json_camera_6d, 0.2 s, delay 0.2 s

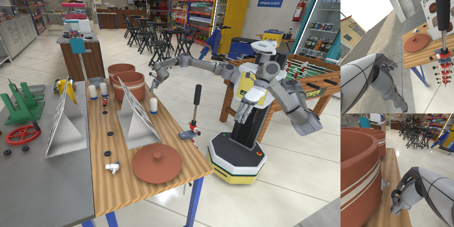R -163 -196 1448, -47 76 44, 0 -50 86, 14, tips 16 29 122, 18 72 124, 7 47 75, -11 45 66. L 364 6 851, -3 84 54, 70 -37 61, 104, tips 9 10 133, 25 -112 135, 7 -113 135, -11 -113 131. Base. Camera 1481, 4 -84 -54
{"right": {"position": [-0.163, -0.196, 1.448], "rotation": [-0.880, -0.409, -0.240, -0.002, -0.503, 0.864], "gripper": 0.014, "thumb": [0.016, 0.029, 0.122], "index": [0.018, 0.072, 0.124], "middle": [0.007, 0.047, 0.075], "ring": [-0.011, 0.045, 0.066]}, "left": {"position": [0.364, 0.006, 0.851], "rotation": [-0.714, -0.402, 0.573, 0.699, -0.369, 0.612], "gripper": 0.104, "thumb": [0.009, 0.010, 0.133], "index": [0.025, -0.112, 0.135], "middle": [0.007, -0.113, 0.135], "ring": [-0.011, -0.113, 0.131]}, "base": [0.000, 0.000, 0.000]}

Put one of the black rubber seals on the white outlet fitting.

{"right": {"position": [-0.153, -0.217, 1.444], "rotation": [-0.780, -0.616, 0.111, 0.245, -0.138, 0.960], "gripper": 0.000, "thumb": [0.015, 0.032, 0.121], "index": [0.019, 0.069, 0.123], "middle": [0.007, 0.047, 0.075], "ring": [-0.011, 0.045, 0.066]}, "left": {"position": [0.364, 0.006, 0.851], "rotation": [-0.714, -0.403, 0.572, 0.699, -0.369, 0.612], "gripper": 0.104, "thumb": [0.009, 0.010, 0.133], "index": [0.025, -0.112, 0.135], "middle": [0.007, -0.113, 0.135], "ring": [-0.011, -0.113, 0.131]}, "base": [0.000, 0.000, 0.000]}
